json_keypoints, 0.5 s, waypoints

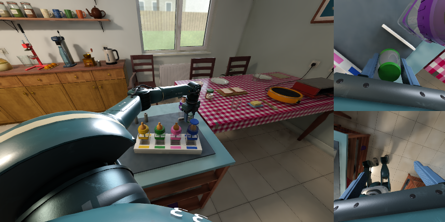R 393 -276 476, 0 0 -100, 0 -100 0, 110. L 579 365 66, 0 0 -100, 99 -13 0, 49. Base. Head 46 36. Camera 90 63 529, 56 58 -59, 72 -69 0
{"right": {"points": [392.9, -276.5, 595.8, 392.9, -211.4, 475.9, 392.8, -341.4, 475.7]}, "left": {"points": [578.3, 365.0, 185.6, 612.5, 360.7, 65.6, 544.5, 369.8, 65.5]}, "base": [0.0, 0.0, 0.000], "head": [0.805, 0.629]}

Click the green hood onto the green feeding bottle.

{"right": {"points": [392.6, -276.3, 596.0, 392.6, -211.2, 476.0, 392.6, -341.2, 475.9]}, "left": {"points": [424.2, 367.0, 306.4, 456.8, 365.4, 186.3, 391.1, 370.1, 186.5]}, "base": [0.1, -0.1, 0.000]}
